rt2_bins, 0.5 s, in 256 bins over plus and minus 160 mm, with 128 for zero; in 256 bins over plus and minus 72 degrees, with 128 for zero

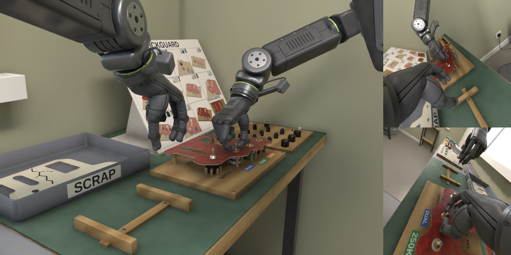R 440 -27 30, -16 2 -99, -4 100 2, 5, tips 13 26 90, 17 49 93, 5 38 54, -9 35 48, -18 35 44. L 383 178 108, 0 0 -100, -38 92 0, 40, tips 13 -13 104, 20 -66 105, 6 -65 105, -8 -34 56, -18 -33 50. Base. Camera -68 461 273, 78 -57 -26, -59 -81 1

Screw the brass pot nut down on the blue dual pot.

0 128 128 128 128 128 128 225 125 118 131 127 139 132 128 128 129 128 128 128 128 127 129 128 128 128 128 128 128 130 128 128 128 128 128 128 128 128 128 128 128 128 128 128 128 128 128 128
